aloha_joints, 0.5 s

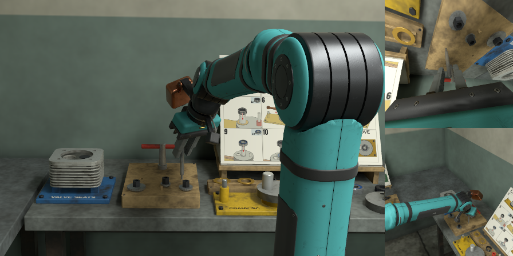R joints 13 -9 114 18 46 -34, 660 -92 943, 52 10 -85, -20 98 -1, 22. Camera -537 466 1354, 87 -42 -26, -43 -90 2
[0.232, -0.155, 1.991, 0.307, 0.807, -0.590, 0.20]

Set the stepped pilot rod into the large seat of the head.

[0.233, -0.155, 1.990, 0.306, 0.810, -0.589, 0.00]
